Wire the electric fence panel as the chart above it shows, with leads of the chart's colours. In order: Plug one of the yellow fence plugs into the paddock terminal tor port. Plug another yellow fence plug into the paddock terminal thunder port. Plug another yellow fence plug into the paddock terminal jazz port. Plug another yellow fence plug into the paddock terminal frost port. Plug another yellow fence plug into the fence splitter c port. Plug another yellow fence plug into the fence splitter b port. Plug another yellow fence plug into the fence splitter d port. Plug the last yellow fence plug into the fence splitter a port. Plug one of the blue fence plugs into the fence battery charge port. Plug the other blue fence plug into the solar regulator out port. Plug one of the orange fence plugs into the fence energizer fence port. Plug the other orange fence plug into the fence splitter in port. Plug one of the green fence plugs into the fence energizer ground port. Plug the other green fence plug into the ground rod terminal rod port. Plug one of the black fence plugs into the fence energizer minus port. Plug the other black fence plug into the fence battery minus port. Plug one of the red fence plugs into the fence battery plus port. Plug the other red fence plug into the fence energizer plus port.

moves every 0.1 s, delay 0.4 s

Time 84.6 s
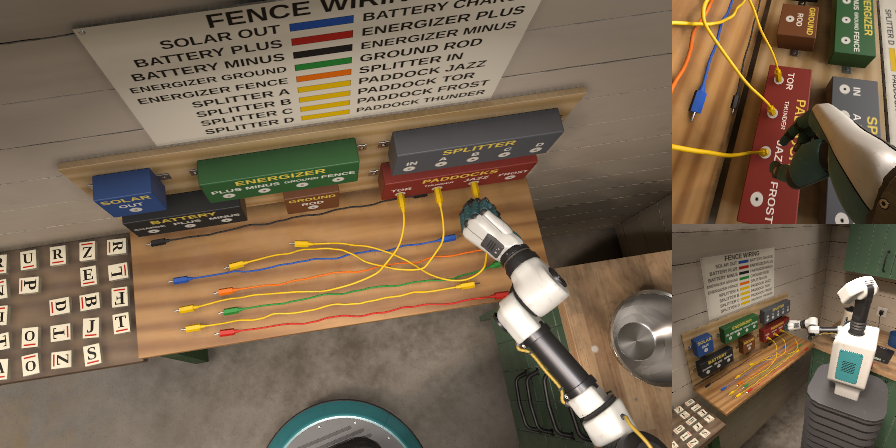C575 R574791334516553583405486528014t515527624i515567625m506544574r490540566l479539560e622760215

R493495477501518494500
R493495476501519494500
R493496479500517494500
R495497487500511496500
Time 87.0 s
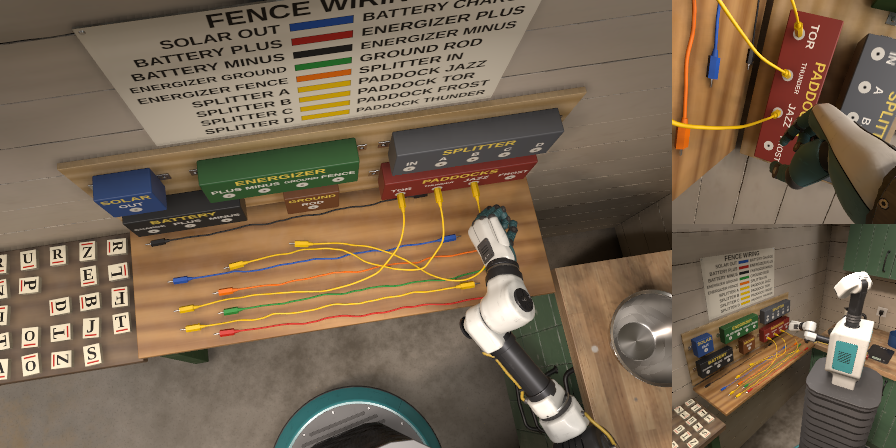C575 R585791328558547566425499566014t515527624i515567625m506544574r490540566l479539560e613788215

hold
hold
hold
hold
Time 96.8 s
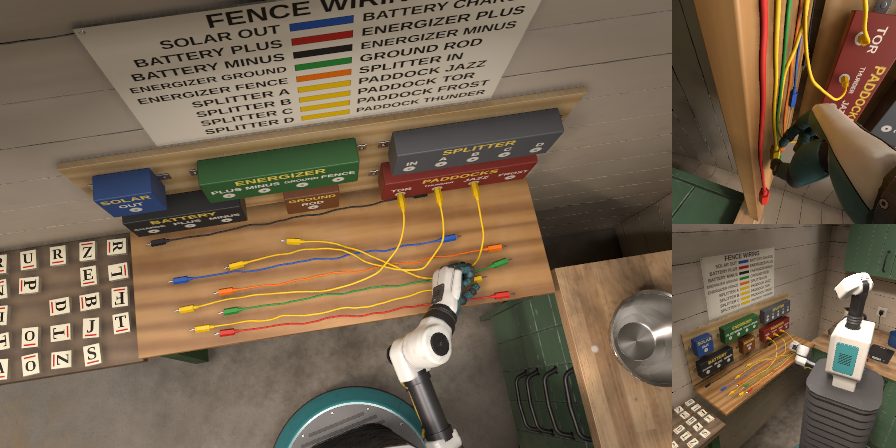C575 R574820303579553532464498593008t515530624i516563625m506544574r490540566l479539559e568807192

R499503501
R498506502t500498500
R499507501
R499505500
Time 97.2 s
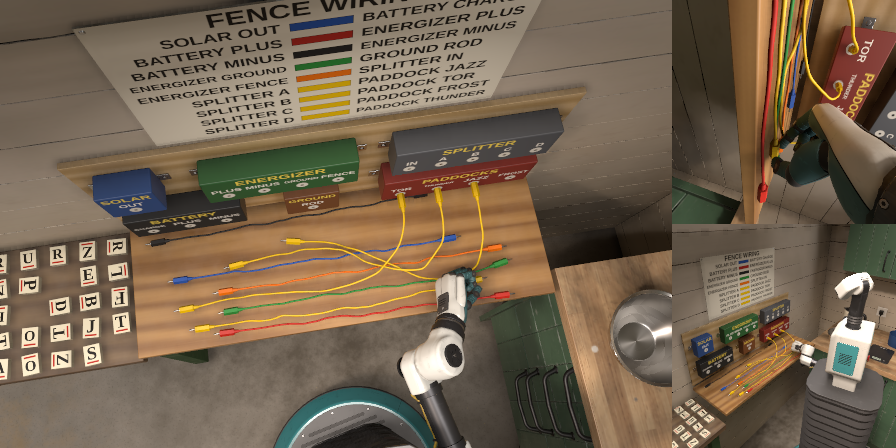C575 R575820300575553539456498590008t515531624i515564625m506544574r490540566l479539560e573806187

hold
hold
Rt501505500i501495500
hold
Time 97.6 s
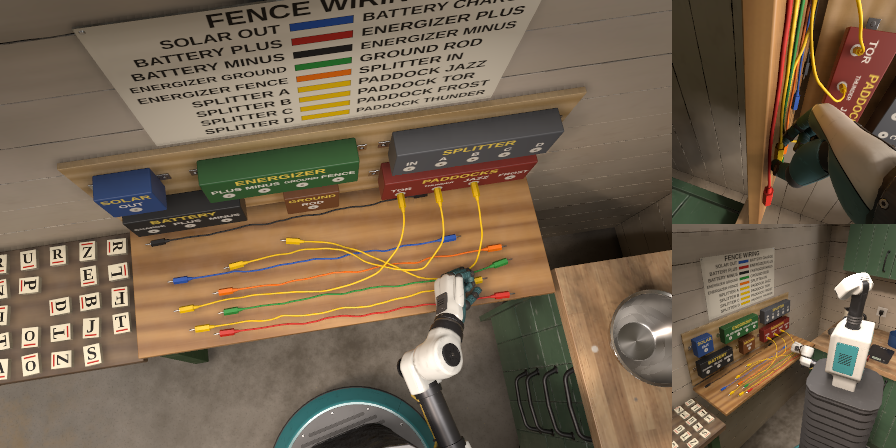C575 R575822301576553539456498590010t515529624i515565625m506544575r490540566l479539560e573806187

Ri501494500
Rt500504500i501493500
Rt500504500i501492499
Rt500504500i501491499
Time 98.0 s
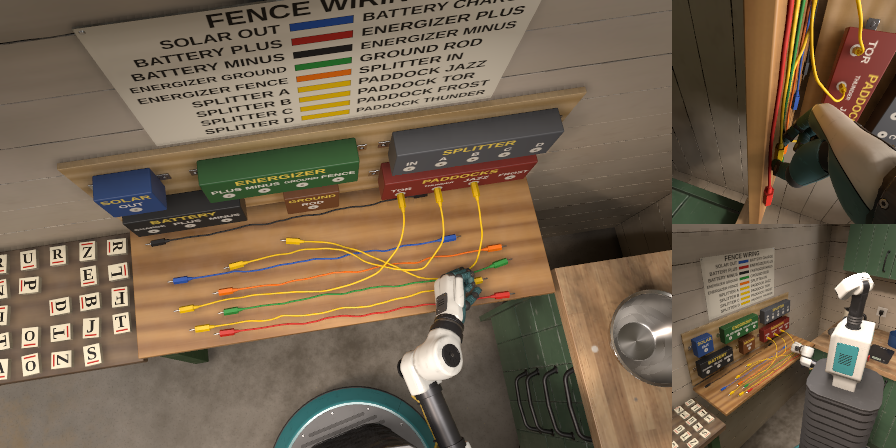C575 R575822301576553539456497590006t515532624i515564626m506544575r490540566l479539560e573806187

R500501500499500500500t501505499i501491498m500500499r500500499l500500499
Rt502513496i503483495m500500497r500500497l500500498
Rt503521492i504475490l501500497
Rt503522492i505474490m500500497r500500497
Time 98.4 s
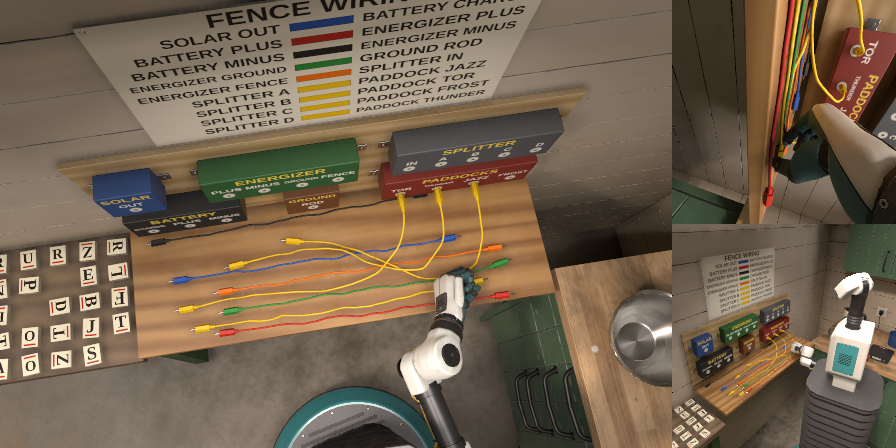C575 R575822301576553539456498590003t514534625i515561627m506544575r490540566l479539560e573806187

Rm500500497r500500497l501501497
Rm500500497r500500497
Rm500500497r500500497l501500498
Rm500500497r500500497l500500498
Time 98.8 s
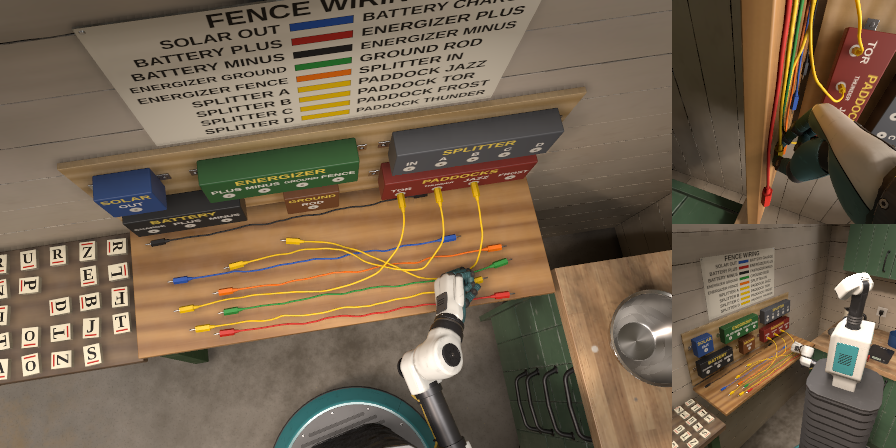C575 R575821302576552540455497589000t512537624i521559627m506544572r490540563l479539557e573806188

hold
Rm500500497r500501497l500500498
R499499499
R499497499m500500497l500501498
R499494500
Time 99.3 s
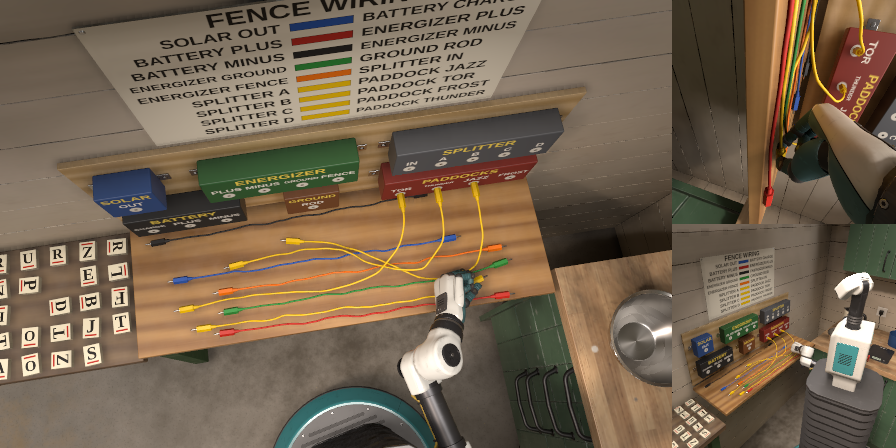C575 R575822301575553539455498589000t509537624i516558627m506544567r490540559l479540554e573806187

R499492501t507515495i503482493m500501498r499501499
Rt507510498i502487496m500501498l500501499
R499497500r500501499
Rr500502499
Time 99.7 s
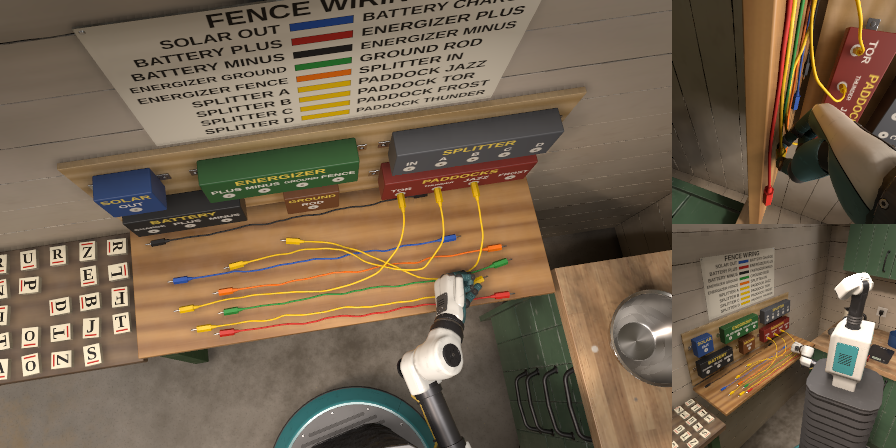C575 R575821301575553538456498590000t509536624i516558626m507544564r490541557l478541552e573806187

hold
hold
R499501500
R499504500
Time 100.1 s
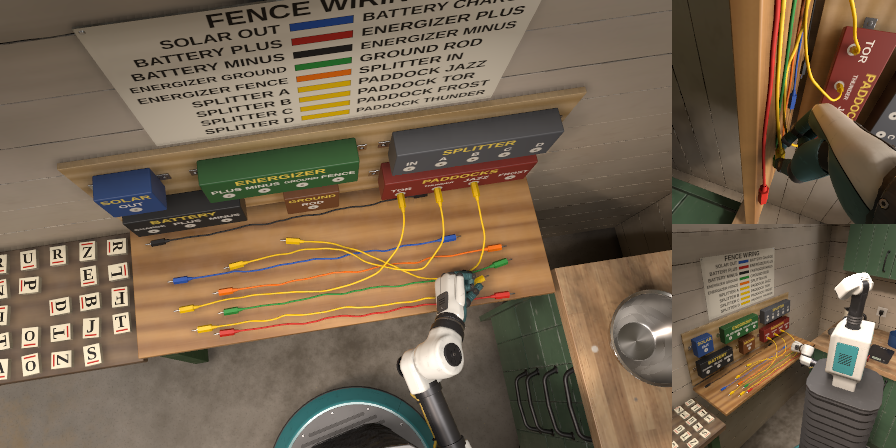C575 R575820301575553538456498590002t510534625i516557627m507545562r490542556l478542551e572806188

R499504500t505509497i502492497m500500502r500499502l500499501
Rt504502499i500500499m500498507r500499503l500499503
Rt504496499i499506499m500499507r500498508l501497506
Ri499507499m500499508r500499505l501498507
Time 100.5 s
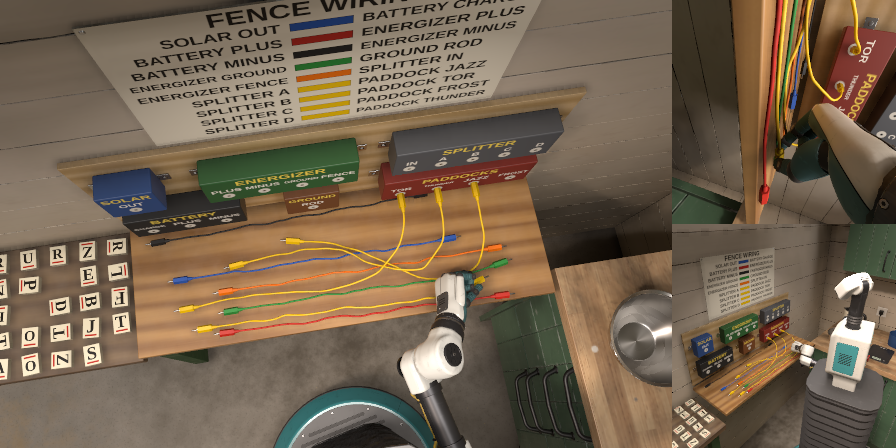C575 R575821301575553538456498590003t511534625i516557627m507545562r490543556l478542551e573806188

Rt502496500i499506499
Rt500498500m500499504r500500502
Ri500501500m499500502r500500502l500500501
Rr500500502
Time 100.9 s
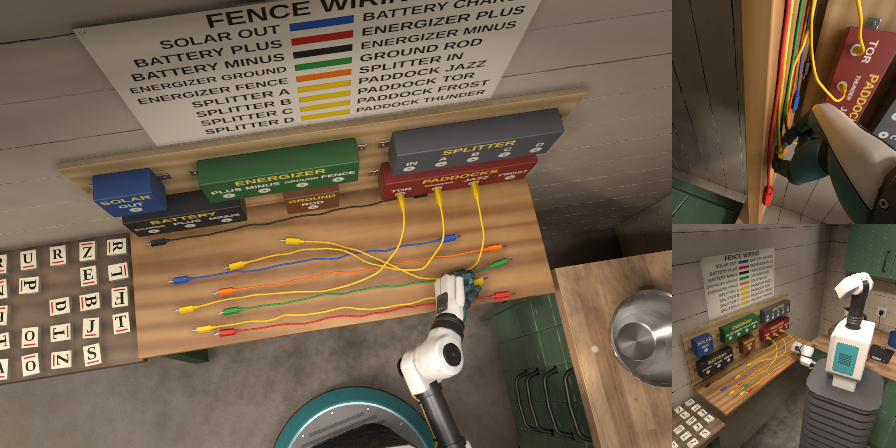C575 R575822301575553538456498590007t515531624i515561625m507544570r490541562l479539557e573806187

Rr500500502
hold
Rr500499501
hold
hold
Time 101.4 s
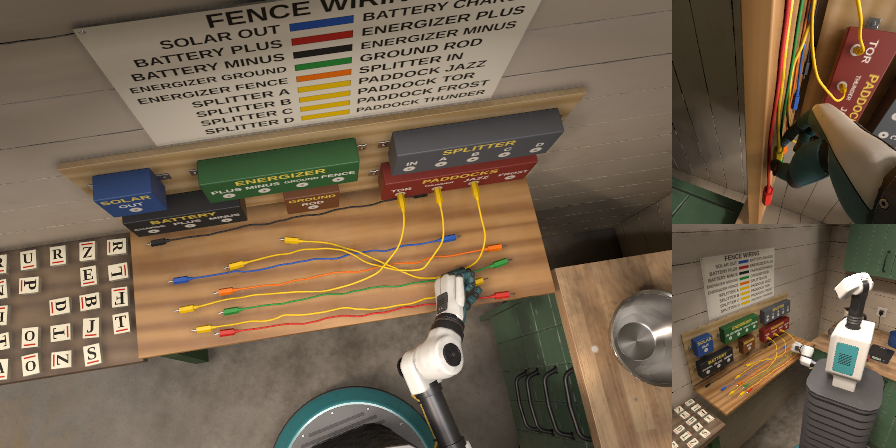C575 R575822301575553538456498590010t515529624i515564625m506544574r490541566l478539559e573806187

R500498499500494499500
R501496498500489498500
R502496497501486498500
R501497497501487498500
R500502498500491498500
R499506500
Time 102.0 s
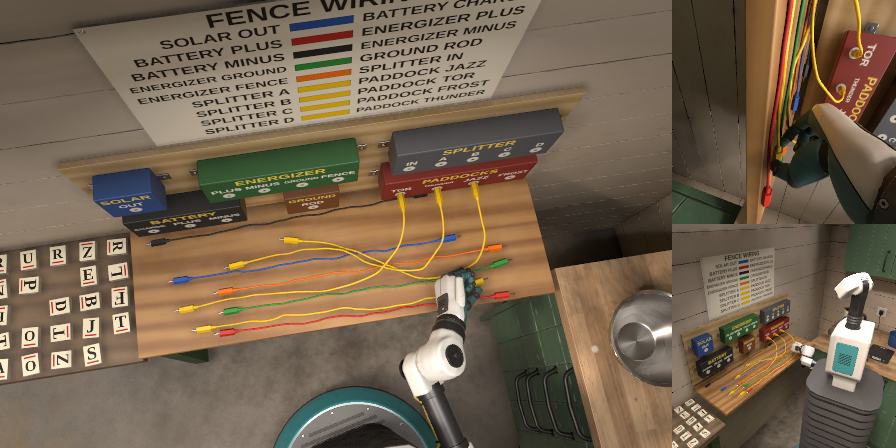C575 R575821301572552546447499585010t515529624i515564625m506544574r490540566l478539559e577805186

R499505501
hold
R499501500t501501500
Rt501505500i500496500
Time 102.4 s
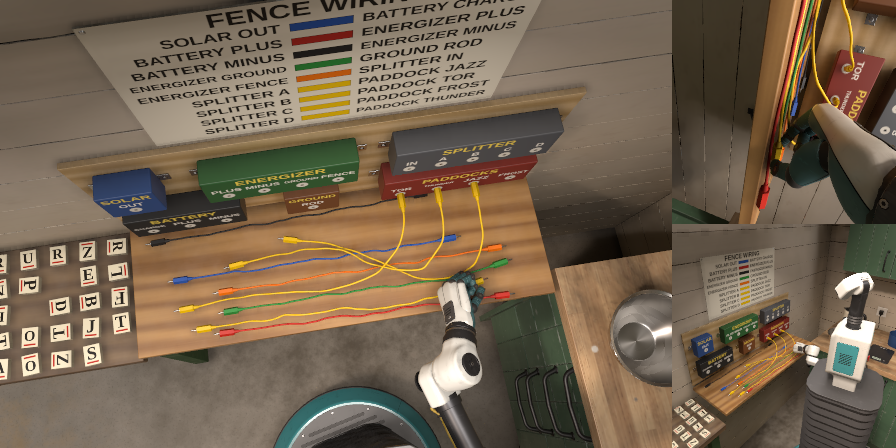C575 R576822301568550554438500578010t515529624i515565625m506544574r490540566l478539559e584803183

hold
Rt501505500
Rt501505500i501494500
hold
Rt501501500i501497500
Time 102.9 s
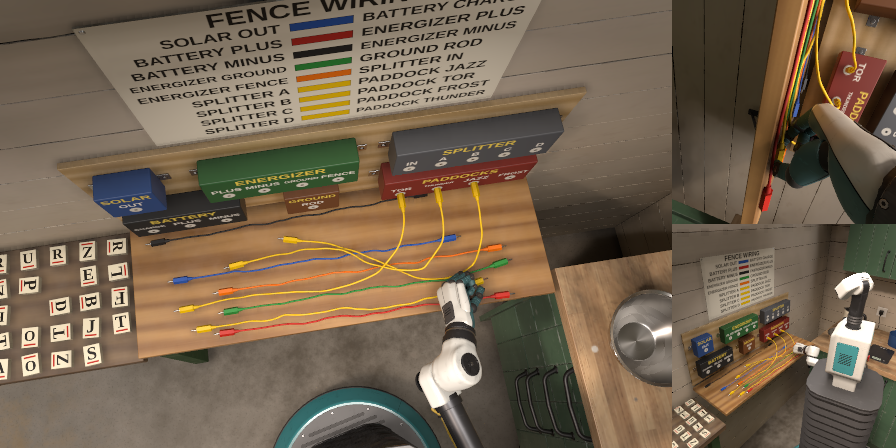C575 R576822301568550554438499578008t514530624i515563625m506544574r490540566l478539559e584803183

Rt502509498i502489497m500500499r500500499
Rt502517494i503482493m501500497r500500497l501501498
Rt503523492i504477491
Rm500500497r500500497l501501497
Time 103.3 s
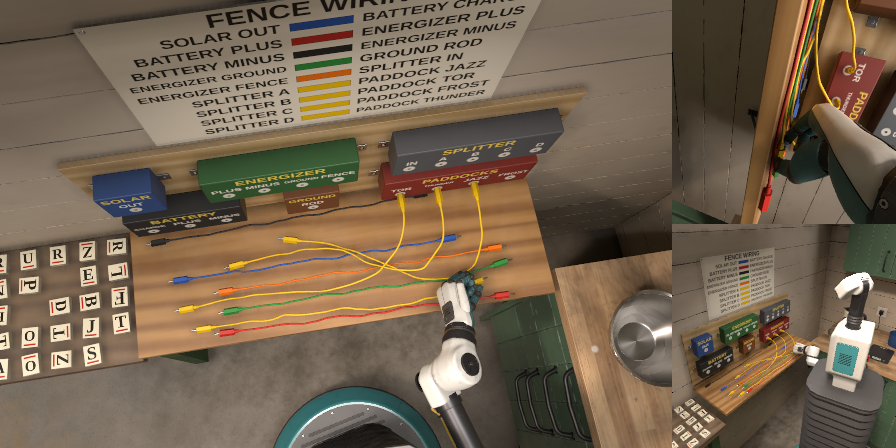C575 R576822301568550554438499578004t514533625i515561626m506544574r490540566l478539559e584803183

Rm500500497r500500497
Rm500500497l500500498
Rm500500497r500500497l500500498
hold
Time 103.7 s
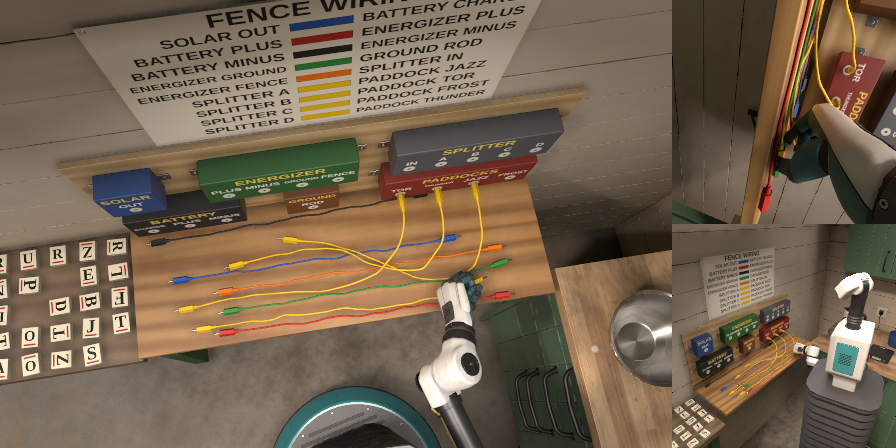C575 R576822301568550554438499578002t515535624i516560626m507544571r490540563l479540557e584803183

R499499500m500500497r500501497l500501498
R500497500
R500494500m500500497r500501498l500501498
R500490500t501515495i502485495m500500497r500501498l500501498
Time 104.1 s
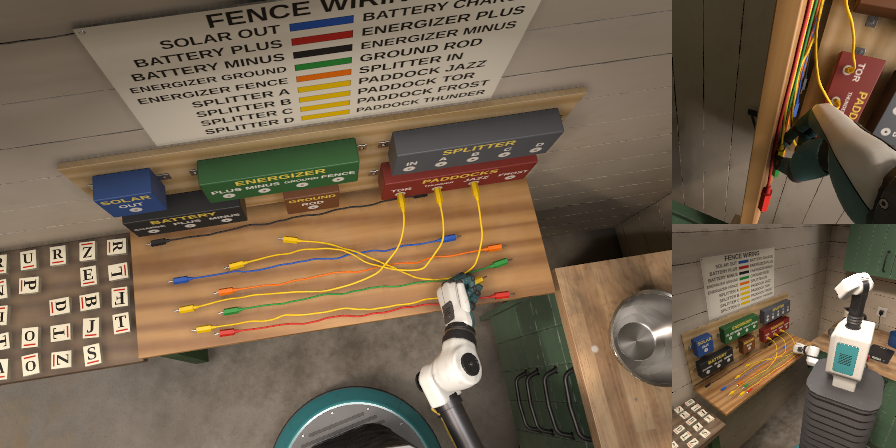C575 R576822301568550554438499578001t515536625i516559626m506544568r490540560l479540554e584803183

R504482504499501500500t500510497i501490497
R511473509497502500500m500501498r499501499
R517462515493503497500t500511497r499501499
R519456518488503494500
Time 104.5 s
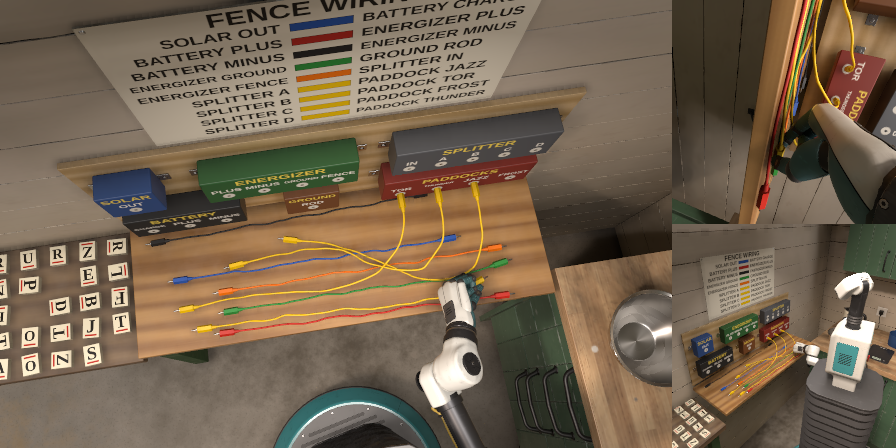C575 R576820301568550554438500578001t516535625i516559626m507544564r490541557l478541552e585803183

R517457520486502493500t500513496i502487496r500501499
R515461520486501494500t501516495i503485495
R513469520486498496500t501518494i503483494
R512476520487494498500t500511497i501490497
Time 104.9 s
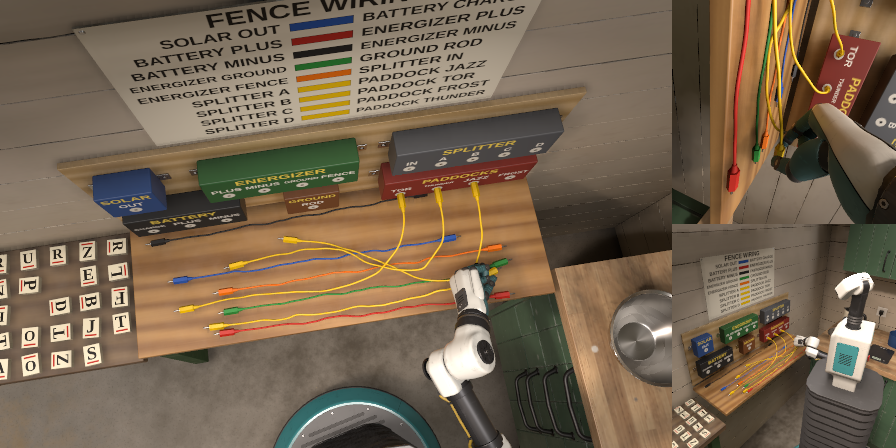C575 R583807306571552546441510580003t516534625i516559626m507545562r490542556l478542551e594801197

R510485520488490501500
R509492520489487503500t501512496i502489496
R507497520489485505500t501515495i502486495
R505500519489485506500t501517494i503484494
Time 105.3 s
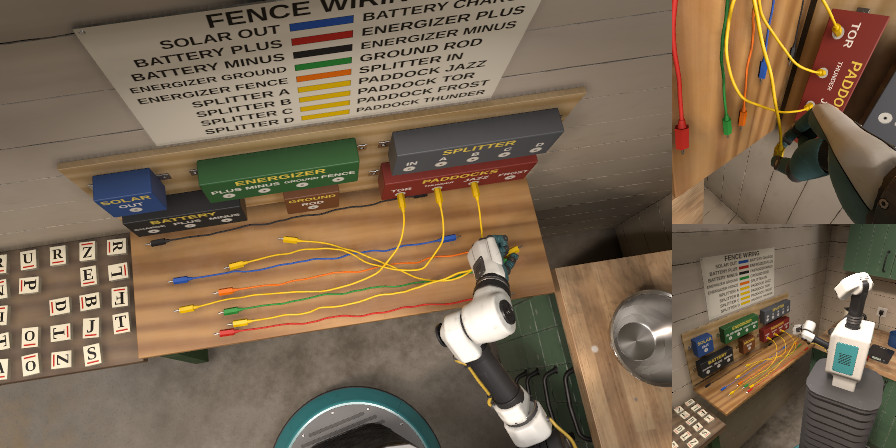C575 R589794314574556539439529574002t516535625i516558626m507545562r490543556l478542551e604792219

R504501520489484506500t501519493i503483493
R504501521489484506500t501521493i503481493
R505501521489484506500t501522492i503479492
R506501522489484506500
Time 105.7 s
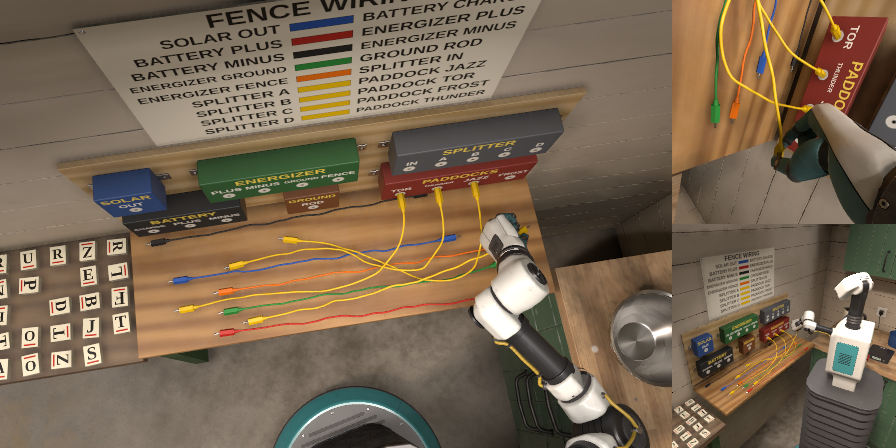C575 R593793323563565542425536555002t516535625i516558626m507545562r490543556l478542551e624770229

R506501521490484506500i504479491
R505500520491484506500
R504500517493485506500
R503500514496486507500t501519493i503483493
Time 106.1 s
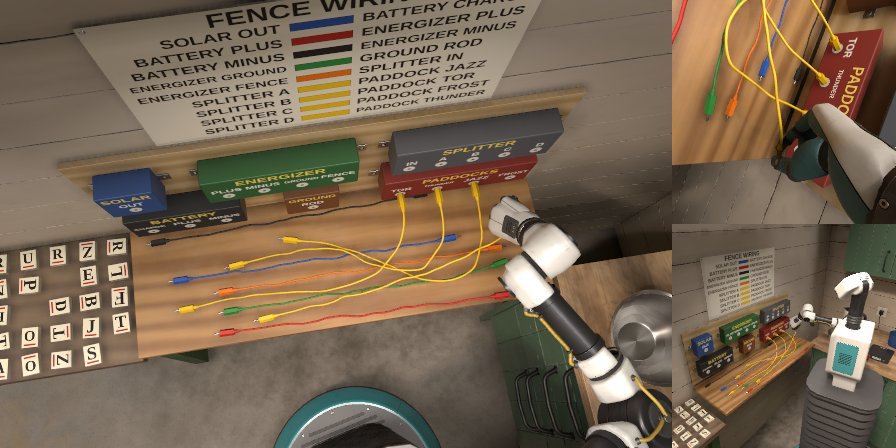C575 R595794332548577543412537530002t516535625i516558626m507545562r490543556l478542551e625762236

R503501508500487508500t500513496i502489496
R503501503504488509500t500511497i502490497
R503500498508490510500
R502500495511491511500
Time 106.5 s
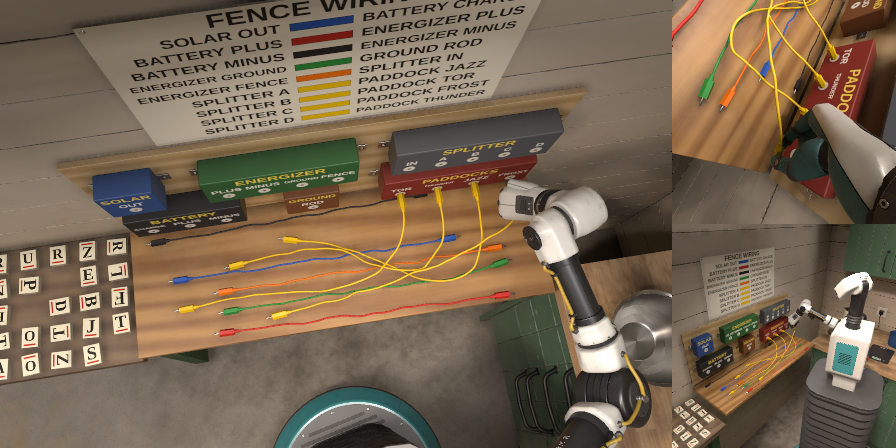C575 R596795340530585543405531506002t516535625i516558626m507545562r490543556l478542551e617765245

R501500494513492512500t500513496i501487496
R500501493514492513500t501515495i502485495
R499501493514493513500t501518494i503484494
R500502493514493513500t501520493i503482493
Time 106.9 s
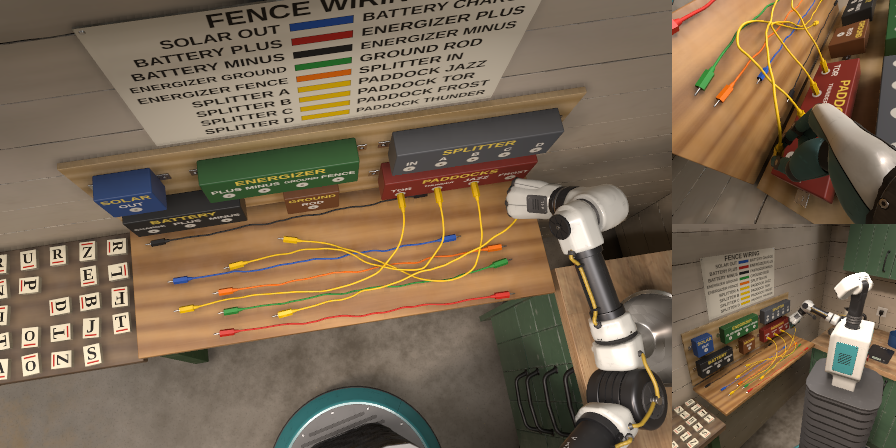C575 R597796341511583554402517494002t516535625i516559626m507545562r490543556l478542551e625757241

R500502494513493512500t501521492i503480492
R500502495513492512500t501519493i502482493
R499501495514492513500t500513496i502488496
R498501497514493512500t500511497i502490497
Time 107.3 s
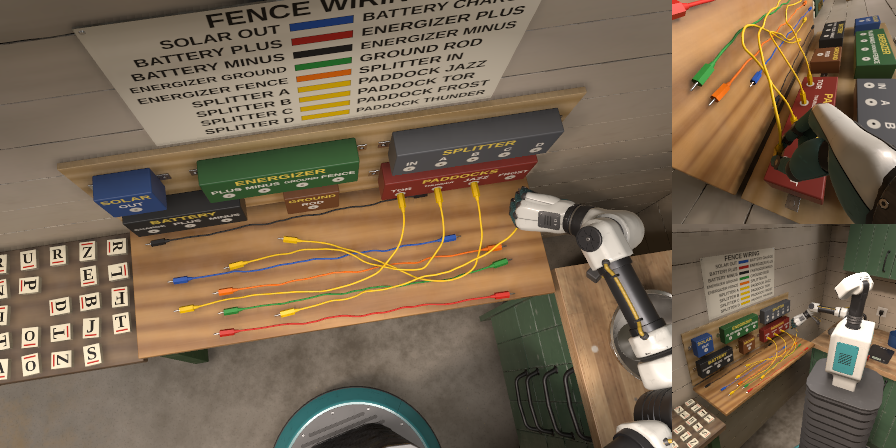C575 R596797339489571570401500485002t516535625i516558626m507545562r490543556l478542551e634741235

R498501505511494509500
R496502512507496506500
R495502510503498503500t500512496
hold
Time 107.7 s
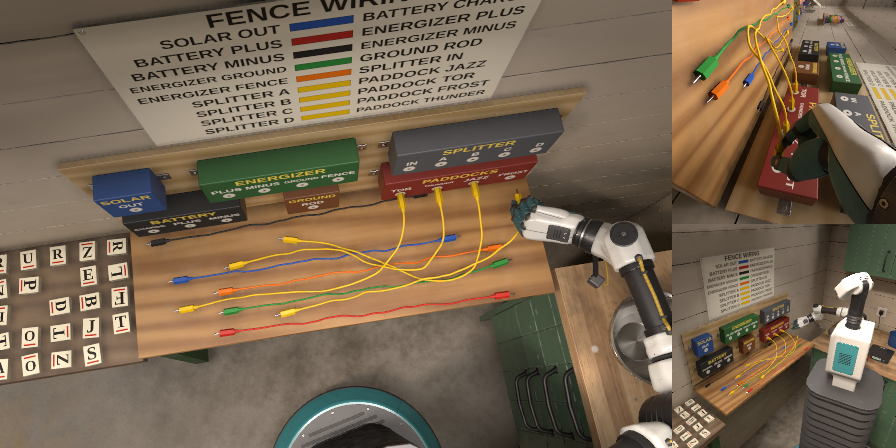C575 R596797338471553580404487474002t516535625i516558626m507545562r490543556l478542551e634744234

hold
hold
hold
hold
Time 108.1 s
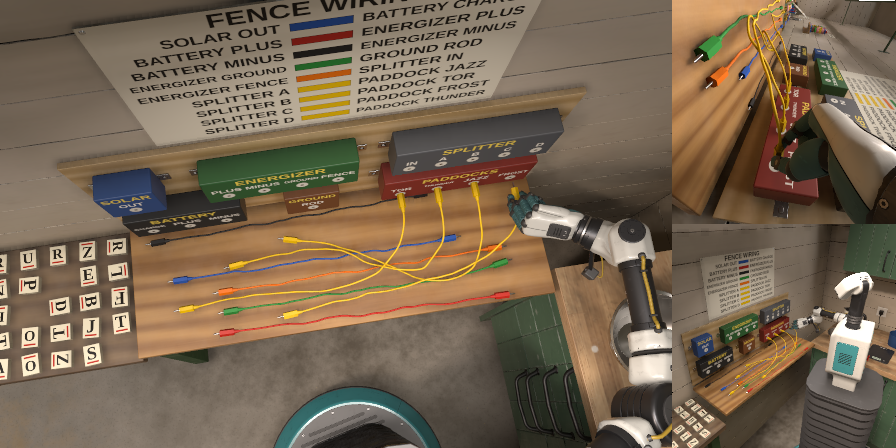C575 R595799342465546581406483469002t516535625i516559626m507545562r490543556l478542551e629754237

R499498499
R499497498
hold
hold
hold
